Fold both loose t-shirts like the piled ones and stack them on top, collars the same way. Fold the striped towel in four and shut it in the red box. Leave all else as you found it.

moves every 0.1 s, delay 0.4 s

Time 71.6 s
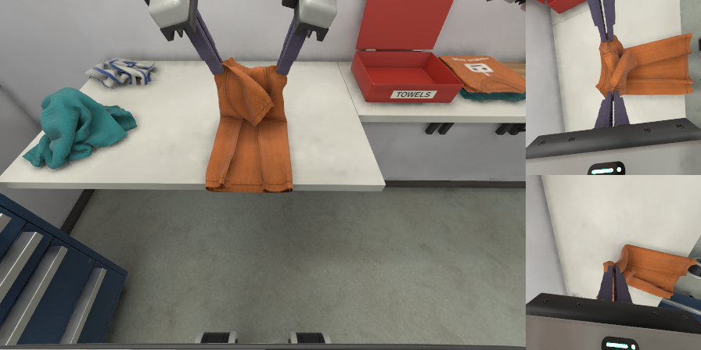C551 R509562370476592531496531405004e578518299 L475562370524592531504531405004e409511294 E500552

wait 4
R500506490503500500500 L500506490503500500500
R501512480505501500500 L500512480505499500500
R501513476506501500500 L501513475506499500500
R501513476505500500500 L501513476505500500500
R501514476505500500500 L500514477505500500500
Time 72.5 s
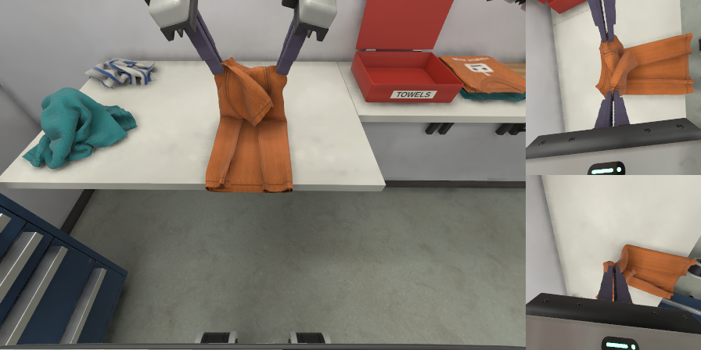C551 R509562369476592532496532405004e578518299 L475562369524592532504532405004e409511294 E500552

R501514477505500501500 L500514477505499500500
R501514479505501501500 L500514479505499500500e488499491
R500514482504501500500 L500514482505499500500
R500514483504500499500 L500514483505500500500
R500514484505500500500 L500514483504500500500
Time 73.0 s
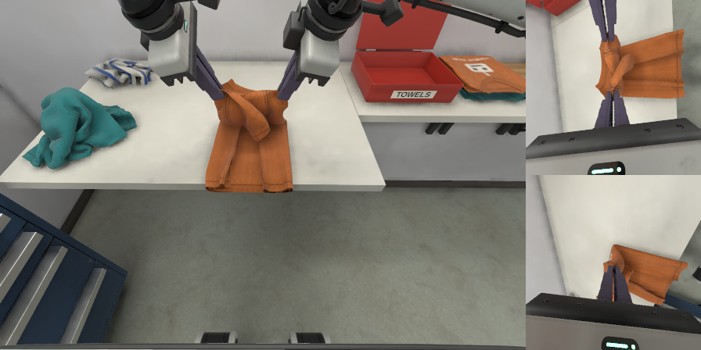C551 R509569356477588542495542410004e591520295 L476570356523588542506542409004e397513288 E500552

R500514484505501500500 L500514483504499500500
R500514483504501500500 L500514483505499500500
R500513483505501500500 L500514484505500500500
R501514483505501500500 L500514483505500500500
R501516482506501500500 L500516482506499500500
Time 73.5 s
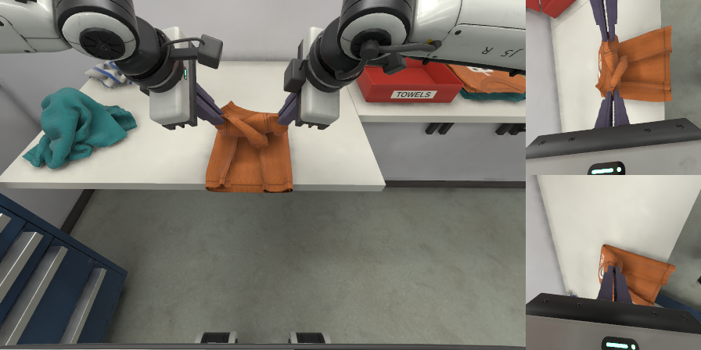C551 R509578345477583551494551415004e598524292 L476578345523583551507551414004e390515284 E500552

R500517481507501500500 L500517481507499500500
R500517481508501500500 L500517481507499500500
R500515482507500500500 L500515482507499500500
R500509489504500500500 L500509489e502506503
Re498499501 L500503496502500500500e501499501
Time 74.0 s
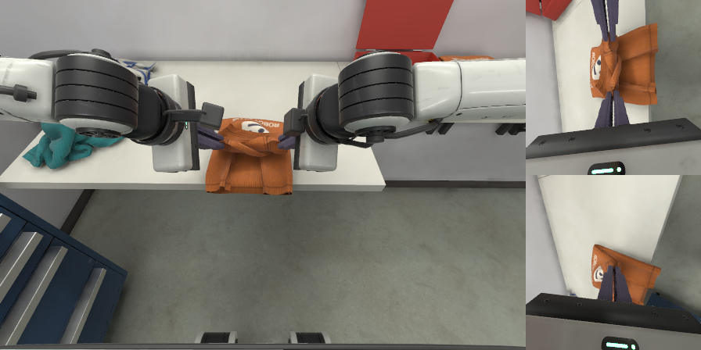C551 R510586335478576561492561421004e600529292 L476587335523576561508561421004e388520284 E500552

R500501500 Le500498500
hold
hold
hold
hold
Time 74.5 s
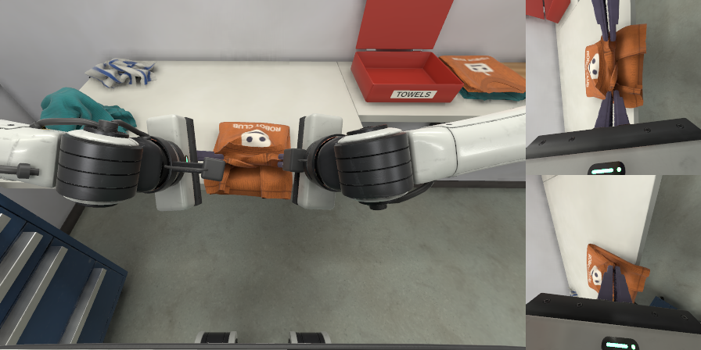C551 R510590331478572566492566426004e599532293 L476591330522571566509566426004e388523285 E500552

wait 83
R500500499499500500516 L500500500499500500516
L500500499498500500500
R500500499498500500500 L500499499498500500500
R500500499497500500500 L500500499497500500500
R501501498495500500500 L500502499495500501500
R501502497493499499500 L500503498492501501500
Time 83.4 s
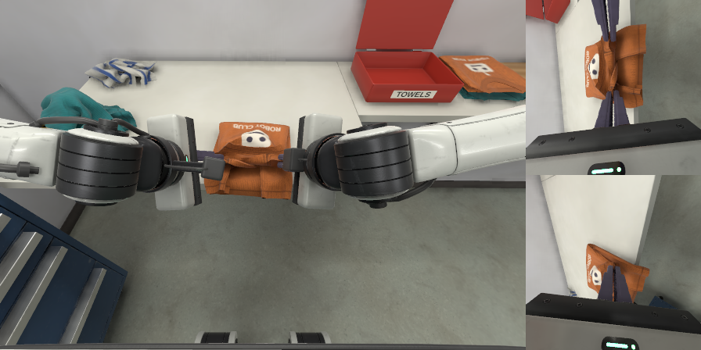C551 R510591330478572565492565425004e599532293 L476591330522572566509566425004e388523285 E500552

R500502497491499499500 L500503496491501500500
R499503496490499500500 L499502496491501500500
R500504493488498500500 L500503493488502500500
R500504490486498500500 L500504489486502500500
R500504488485498500500 L500505488485501500500
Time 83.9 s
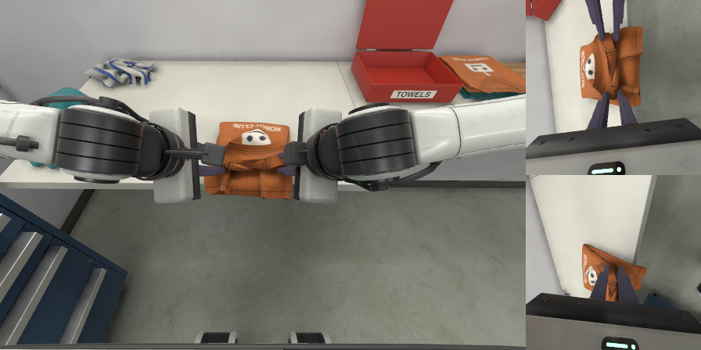C551 R510591329478578558493558419020e599531292 L476591329522579558507558419020e388521284 E500552

R500504487485498500500 L500505487484502500500
R500504485486498500500 L501503486486502500500
R500503484488499500500 L501502484488501500500
R500502483489499499500 L500503483489501500500e502498501
R500502483489498499500 L500503482489502500500
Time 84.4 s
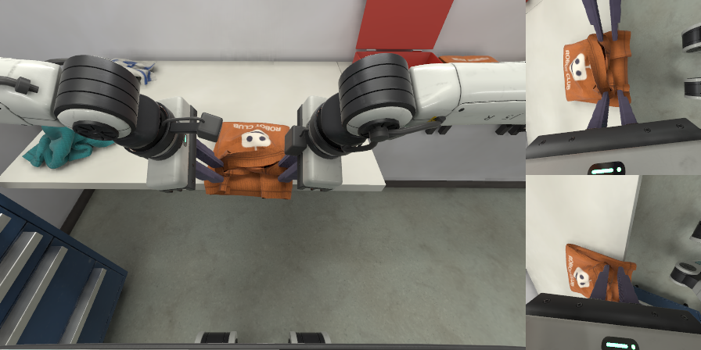C551 R510594323476591533496533406020e600529292 L476594323524591533504533406020e388519283 E500552

R500502482492499500500e499498500 L500501482492501500500
R500502481495500500500 L500501481495500500500
R501500480496500500500 L500500480497500500500
R501500482497499500500 L500501482497501500500
R500501489 L500501489
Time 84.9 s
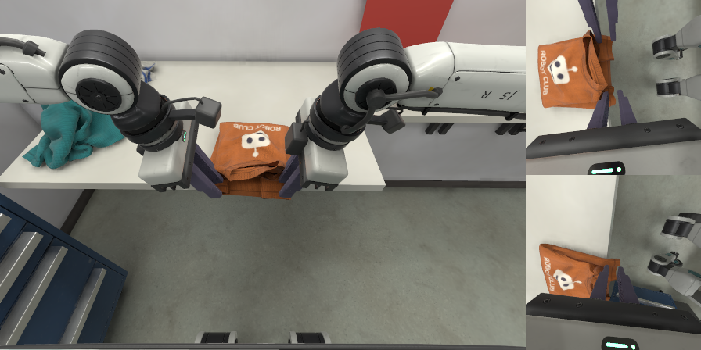C551 R510595315476596514499514401020e600530292 L476595315524596514502514401020e389518284 E500552

R500501497499500500500
hold
R500500500
hold
hold
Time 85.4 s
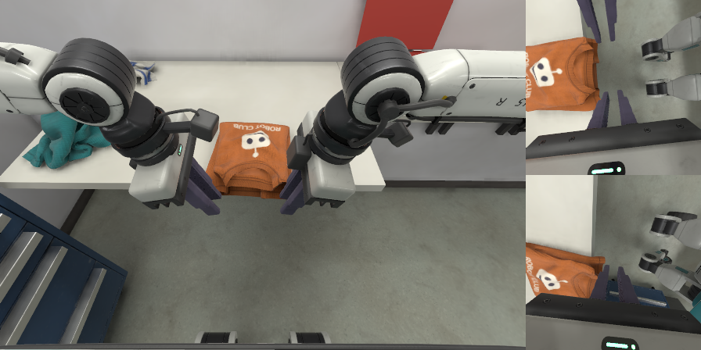C551 R510595307476597509499509400020e601530291 L476595307525597509501509400020e387519283 E500552

hold
E498499
E485495
E461487
E430477
E399467
E374459
E356454
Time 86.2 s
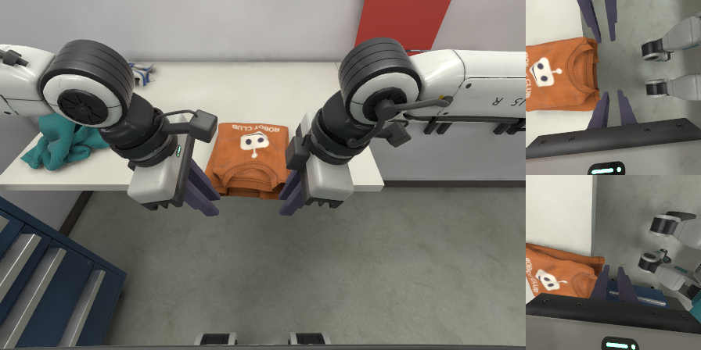C551 R509595307476597508501508400020e600530293 L475595306524597510503509400020e386519281 E499551

E348451
E349451
E360455
E381461
E409470
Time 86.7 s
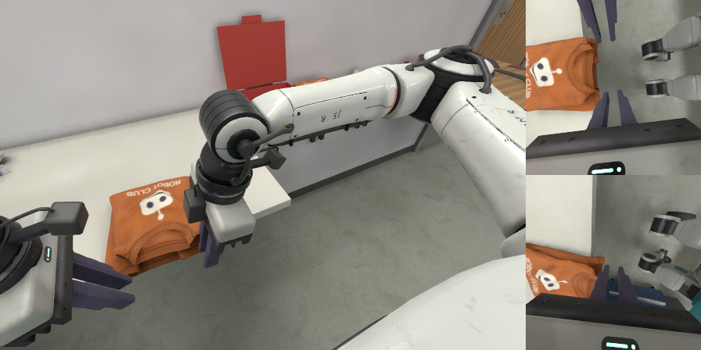C539 R462599296476597492559508420020e544534339 L435599276514597522561509421020e379523203 E463540

E442481
hold
hold
hold
hold
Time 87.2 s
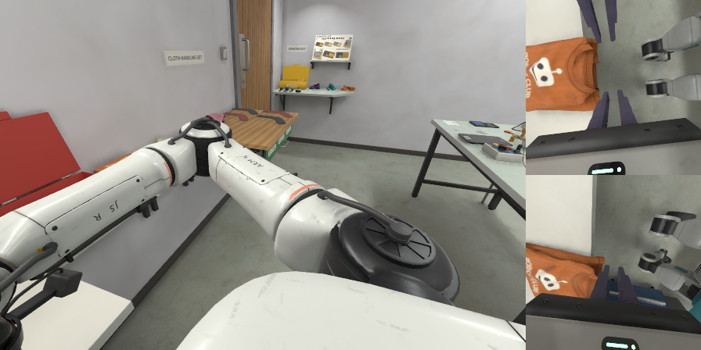C527 R430604260485597479595508471020e470538343 L420604227498597526596509473020e418528136 E426528

hold
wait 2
B494500500
B481500500
B465500500
B454500500
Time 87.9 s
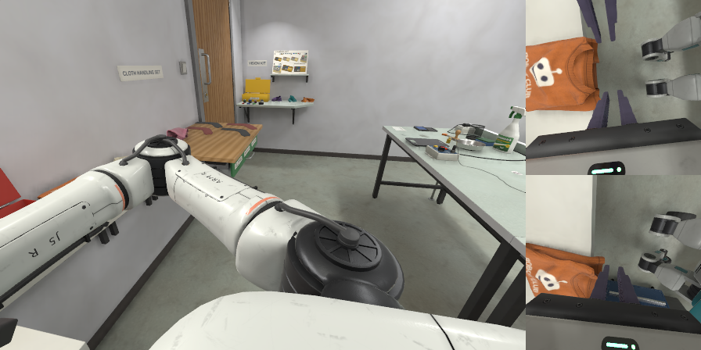C525 R427605252487597478598508481020e458539339 L421605219495597526598509483020e428528128 E420526

B449500499
B452500499
B463500500
R499500500 B478500500
hold
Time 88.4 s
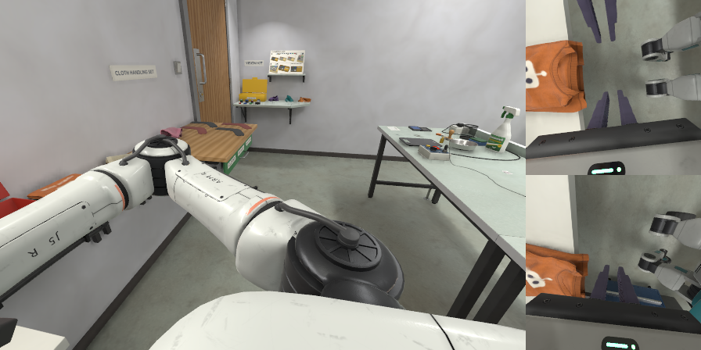C525 R427605252488597478598508481020e458539339 L421605219496597526598509483020e428528128 E420526

hold
hold
hold
hold
hold
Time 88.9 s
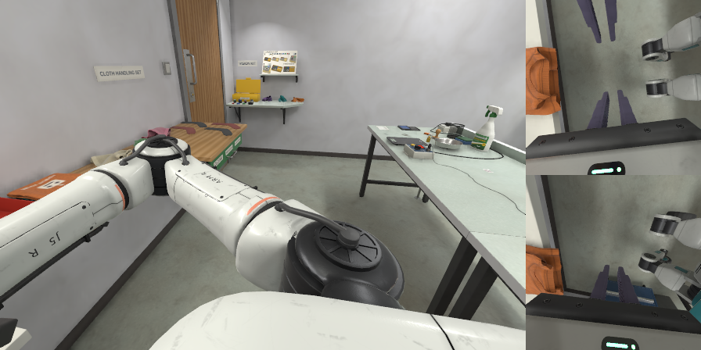C525 R426604252487597478598509481020e458539339 L420605219495597526598509483020e428528128 E420526

R500499500 L500499500
R500493500e500493500 L500493500e500493500
R500484500e500484500 L500484500e500484500
R500478500e500478500 L500478500e500479500
R500476500e500477500 L500476500e500478500
R500476500e500478500 L500476500e500478500
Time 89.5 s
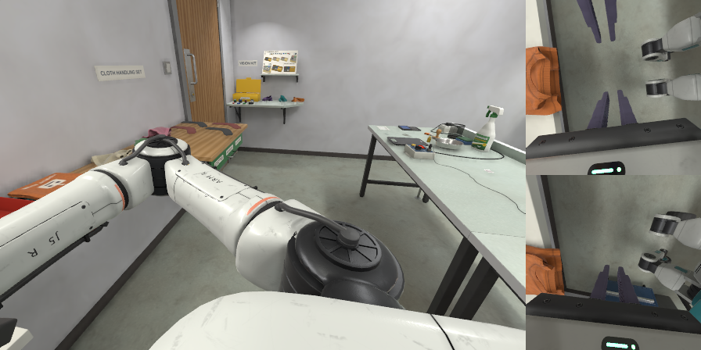C525 R427604252487597478598508481020e458539339 L421604219495597526598509483020e428528128 E420526

R500480500e500479500 L500480500e500479500
R500488500e500485500 L500488500e499484500
R500496500
hold
hold
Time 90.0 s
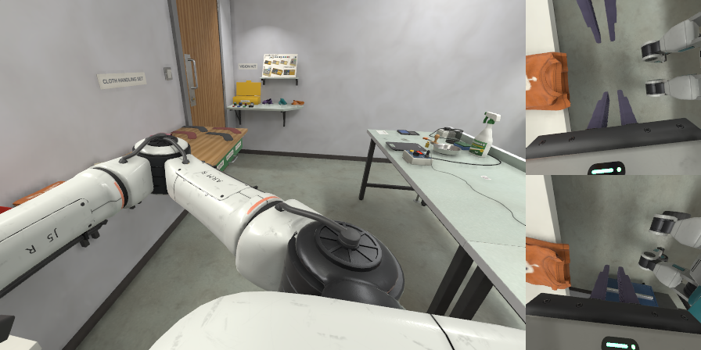C525 R426603252487597478598509481020e458537339 L421603219495597526598509483020e428527127 E420526

hold
hold
E505501
E521504
E548509
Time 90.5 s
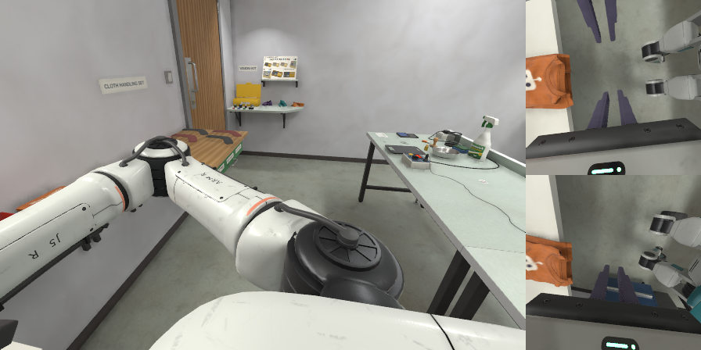C525 R427605252488597478598508481020e458539339 L421605219495597526598509483020e428529128 E420526

E579514
E609520
E632524
E648526
E653527
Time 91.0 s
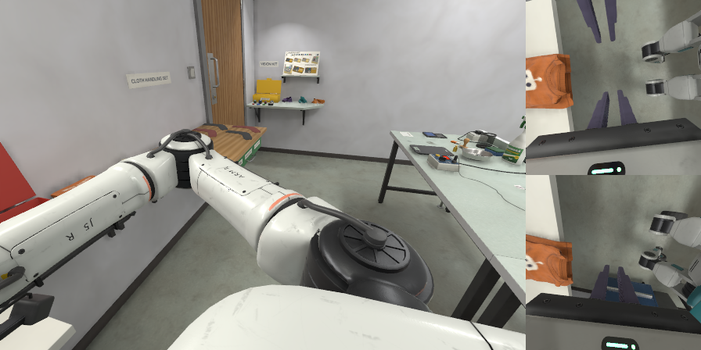C527 R430604261485597479595508470020e472539343 L420604229499597526595509471020e416528137 E427527

E649527
E634524
E611520
E582515
E548509
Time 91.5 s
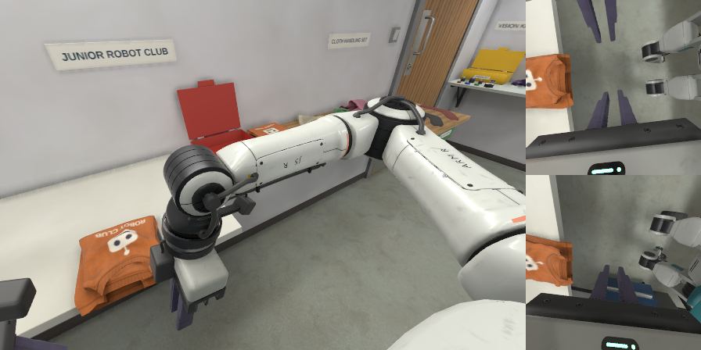C535 R477601302475597497542508410020e565536326 L446601287518597519543509410020e376525228 E475536

hold
hold
hold
hold
hold
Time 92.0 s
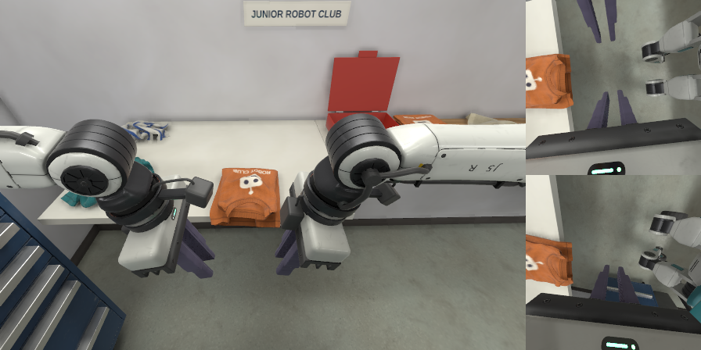C540 R508599305476597508501508400020e600534291 L475600304524597510503509400020e386523279 E499540

hold
R502504507506496501540 L497504507506504499540
R505509514512493502540 L494508514512507498540
R506510516514492503540 L494510515514508498540
R505510515514491503540 L494510515514508498540
R505510515514491502540 L493510515514509498540
R506510516514492502539 L493509516514509498521
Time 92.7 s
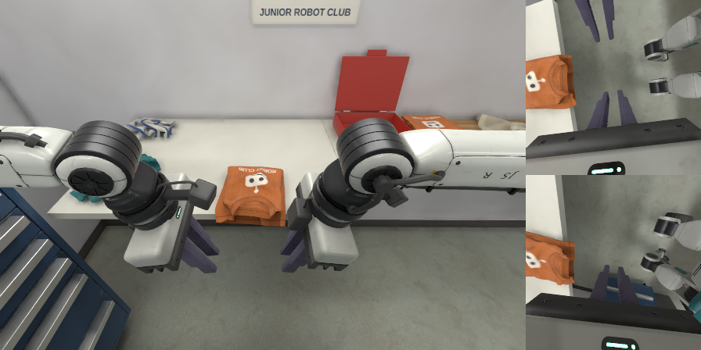C540 R510601307474596513503515401020e601534289 L475601307526596514497515401020e386524280 E500540

R506510516514492503500 L493510516515508497500
R505510515514491503500 L494510515515508497500
R505509515515491503500 L494509515514508498500
R506510516514492503500 L493509516514508498500
R506510516514492502500 L493510516514508498500
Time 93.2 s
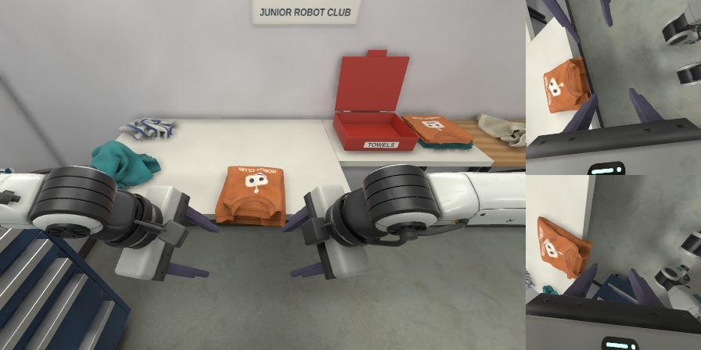C540 R513606316466588534518541410075e610540283 L472606315534588534483541411075e379530273 E500540

R505510516514492502500 L493510516514508498500
R505509516514492503500 L493509516514508498500
R506509516514492503500 L494509515514509497500
R506510515514492503500 L494509516514509497500
R505510515514491503500 L493509516515508498500
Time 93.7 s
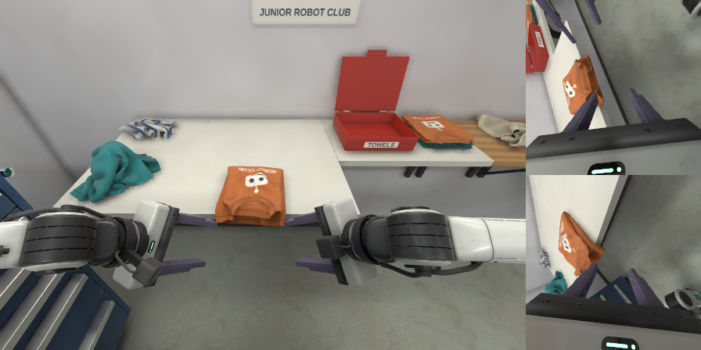C540 R516612324455575549529564429075e618547274 L468612324544574550472565429075e372539265 E500540

R505509515514491502500e506522482 L493509515514508498500
R505509514513492502500e504533477 L494509514513507498500
R504506509509496501500e503525482 L496506509509504499500
Re501509493
R500499501
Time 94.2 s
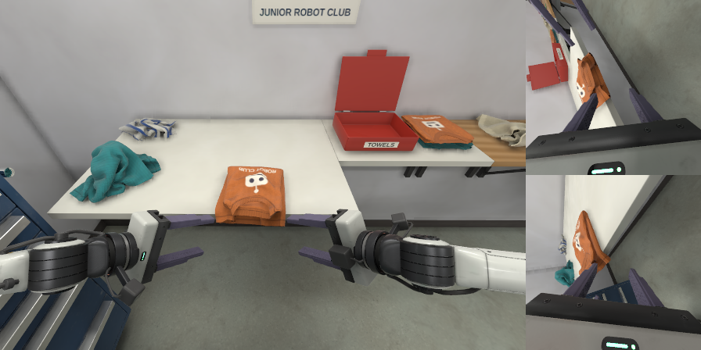C540 R519617333443557559535582454075e623555265 L464617332557557560466582454075e368547257 E500540

L500499500500500500500
R500500500
L500500501
R497498506 L502498506
R495495513e495504507 L505495513
R494494516e494505508 L506494516
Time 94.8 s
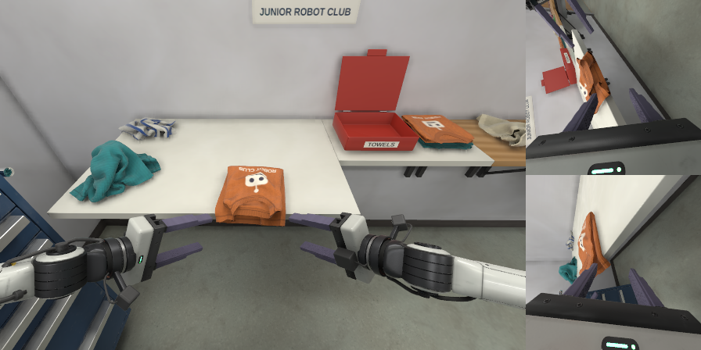C540 R521619336439550561536587465075e624564259 L463619335561550562465587465075e367553254 E500540

R494495515e493504509 L506494515
R493493516e493501511 L505494516
R493495515e493499512 L505495516
R493500513e492501511 L507499513
R491504511e491506509 L509504511
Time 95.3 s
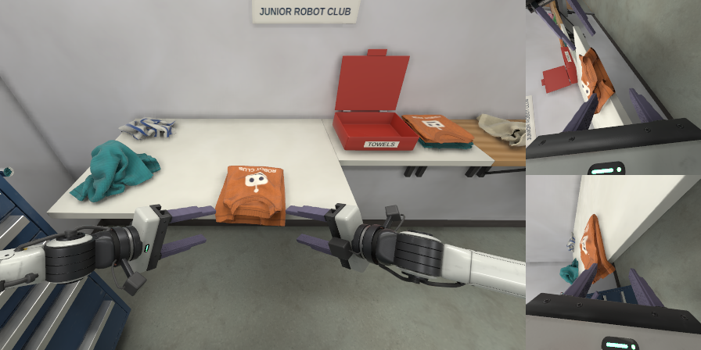C540 R518617341439550561536586465075e622565261 L465617341561550562465587465075e369551258 E500540

R491507510 L509507510
R491508510 L509508510
R490507509 L509507510
R491507509 L509507510
R491507510 L509507509
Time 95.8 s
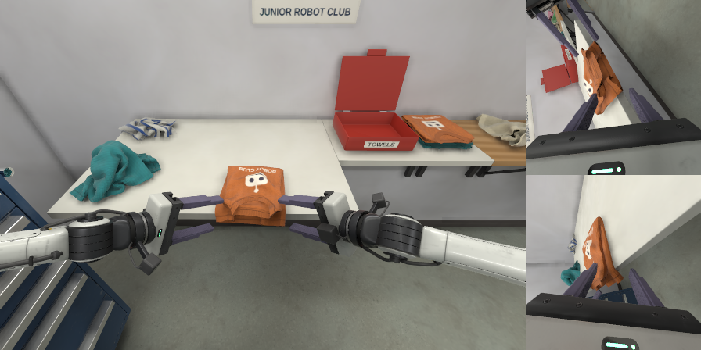C540 R514617349439550561536586465075e618566267 L469617348561550562465587465075e373550265 E500540

R491507509 L508507509
R494506507 L506506507
R497504504 L504504505
R498503503 L502503503
R498503503 L501503502
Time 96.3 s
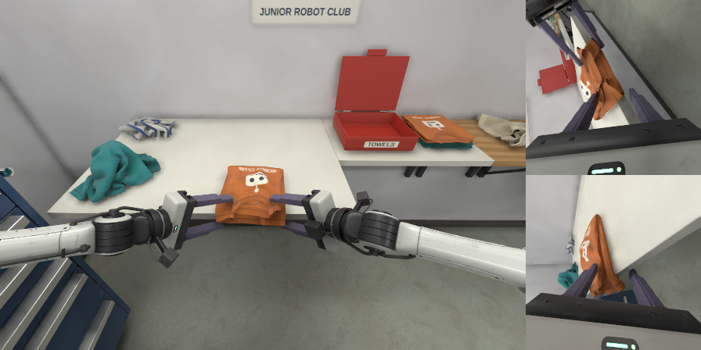C540 R509621354439550561536586465075e612570272 L474621354561550562465587465075e378554271 E500540

R498504503 L501504503
R499504503 L502504503
R499502502
L500501501
hold
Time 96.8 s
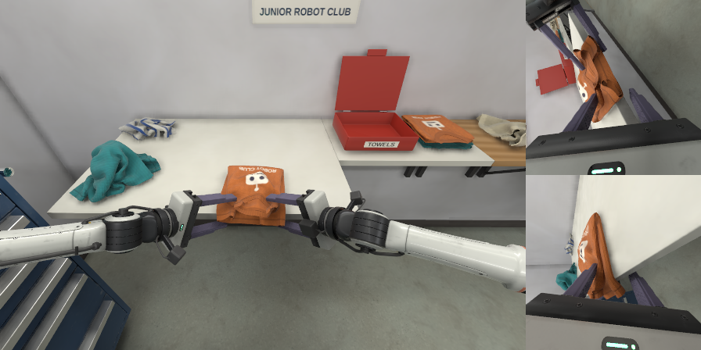C540 R507623356439550561536587465075e609571274 L476623356561550562465587465075e380557274 E500540

hold
hold
hold
hold
R500501501
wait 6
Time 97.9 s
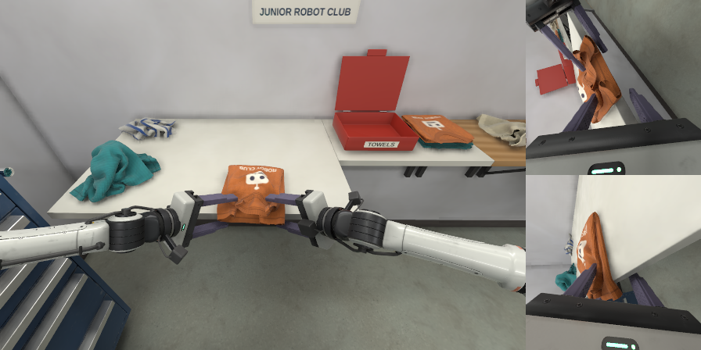C540 R507624357439550561536587465075e608572275 L476623357561550562465587465075e381557274 E500540

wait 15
R502500498 L498500499
R505500496 L496500497
R506501496e506501494 L495499497
R506501496e505503493 L496499497
R504503497e503503495 L498501497
R502504498e501503497 L499504498
R500503496e501503497 L499503497
R500502493e502503495 L500501494
R501502491e503503494 L500501492
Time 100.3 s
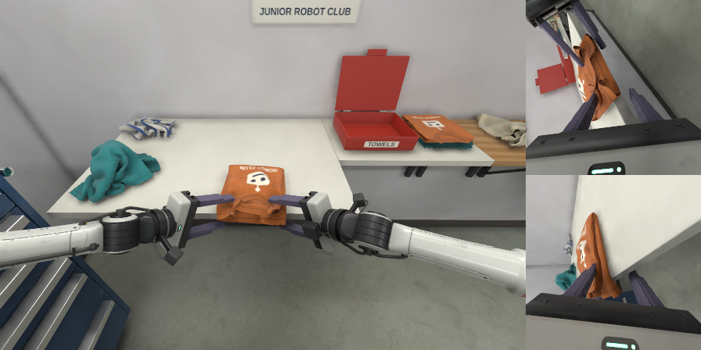C540 R509624355439550561536587465075e611573272 L474623355561550562465587465075e379557272 E500540

R501502491e503505493 L500501492
R500502492499500500500e502507492 L500501492
R500502492e502507492 L500500492
R501502492 L500500492
R500502492 L500501493
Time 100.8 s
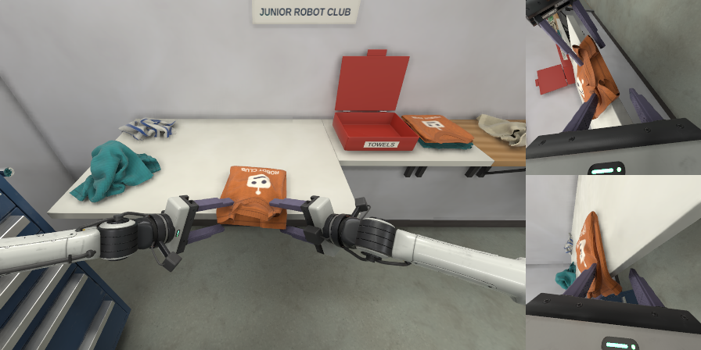C540 R509624353439550561535587465075e611574270 L474624353561550562465587465075e379558271 E500540

R500502495
hold
hold
hold
hold
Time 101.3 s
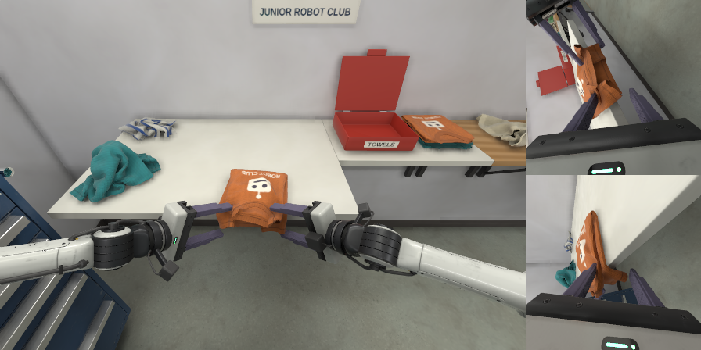C540 R509624349438550561535587465075e612577266 L474624349561550562465587465075e377559268 E500540

hold
hold
hold
hold
hold
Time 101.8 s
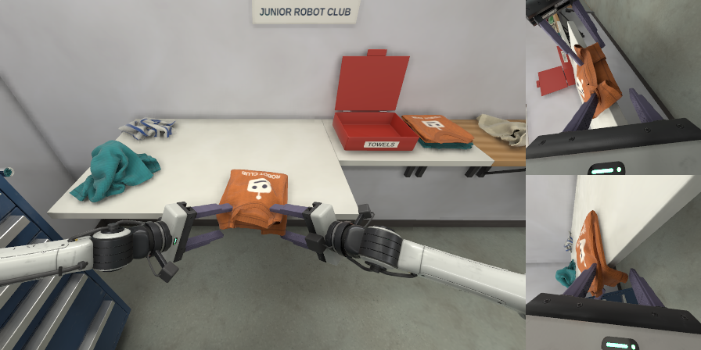C540 R509624348438550561535587465076e612577266 L474624348561550562465587465075e377559268 E500540

hold
hold
hold
hold
hold
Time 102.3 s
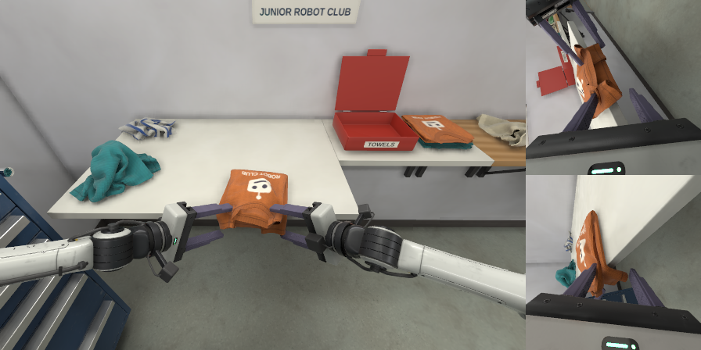C540 R509624348438550561535587465076e612577266 L474624348561550562465587465075e377559268 E500540

hold
hold
hold
hold
hold
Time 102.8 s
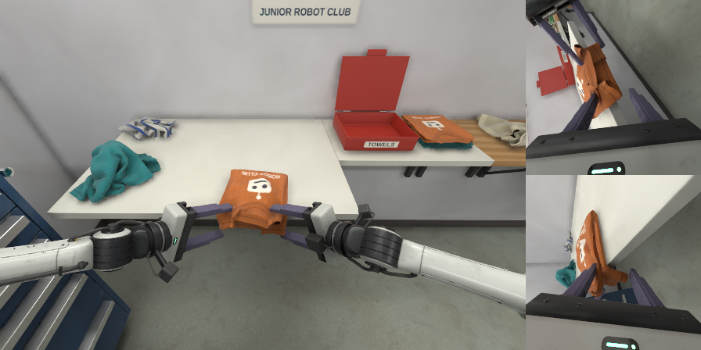C540 R509624348438550561535587465076e612577266 L474624348561550562465587465075e377559268 E500540

hold
hold
hold
hold
hold
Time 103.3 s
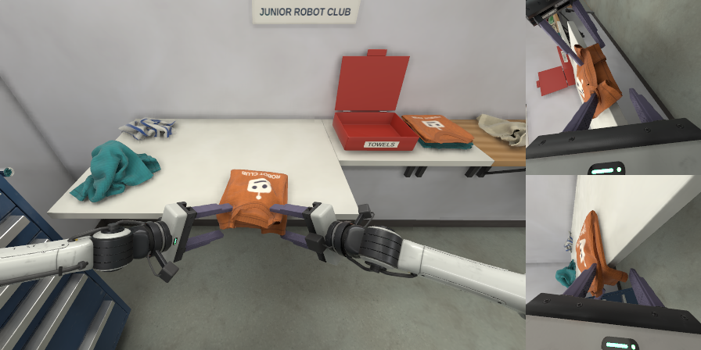C540 R509624348438550561535587465076e612577266 L474624348561550562465587465075e377559268 E500540

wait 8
R500499499500500500519 L500498501500500500520
R500497499 L500496501
R500495500 L500494500
R499494501 L501494501
R496496502 L506496502
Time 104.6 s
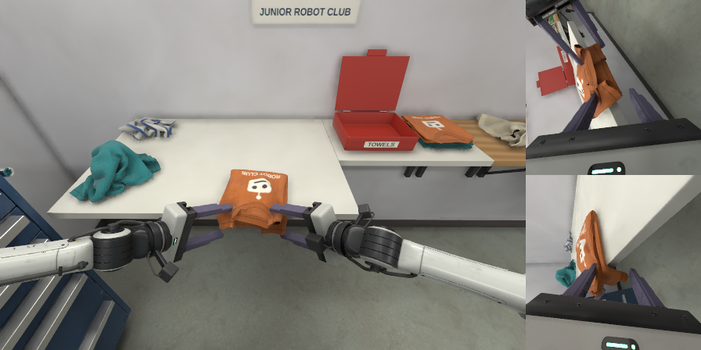C540 R509624348438549561535587465075e613577266 L474624349561550562465587465075e377559268 E500540

R493498503 L513498503
R492500504 L515498503e509497513
R492499504 L514498503e508496512
R496495501 L509496501e504498506
R500492497 L504494498e500498501
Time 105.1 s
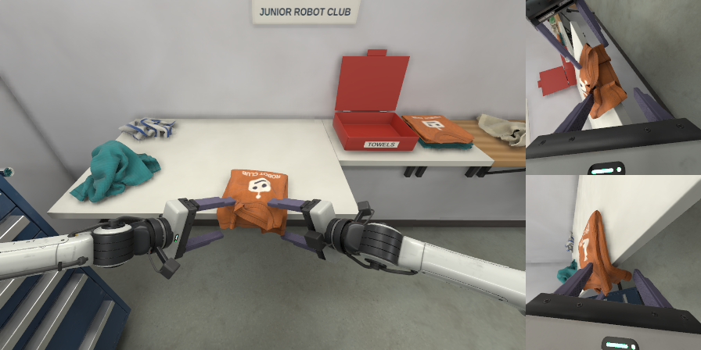C540 R508622349438550561535587465095e612577267 L476622349561550562465587465095e377557269 E500540

R502491496 L502493496e498496499
R501491496 L502493496e499495500
R501491496 L502492497e499495500
R502492497 L502493497e499496500
R501495498 L501496498e499498500
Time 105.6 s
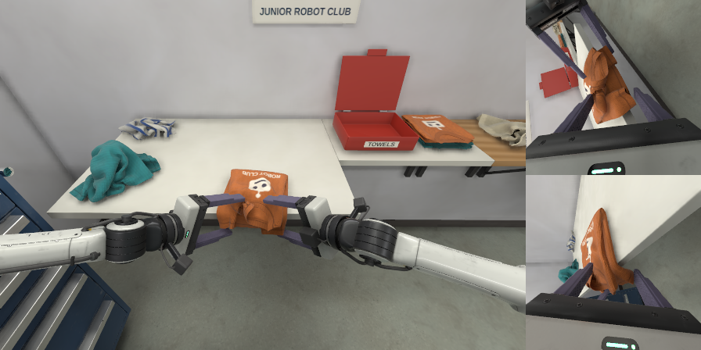C540 R506620349438550561535587465095e611577268 L481619349561550562465587465095e380556273 E500540

Le499498500
hold
hold
hold
hold
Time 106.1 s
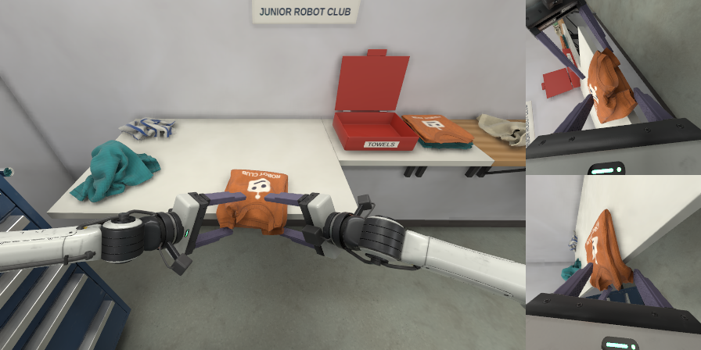C540 R507616347439550561535587465095e613575268 L482616348561550562465587465095e379554273 E500540

R500500500
R500500500500500500460 L500500500500500500460
R500500500500500500460 L500500500500500500460
R500500500500500500460 L500500500500500500460
hold
R500500500500500500460
R500500500500500500460 L500500500500500500460
R500500500500500500460 L500500500500500500490
R500500500500500500460 L500500500500500500490
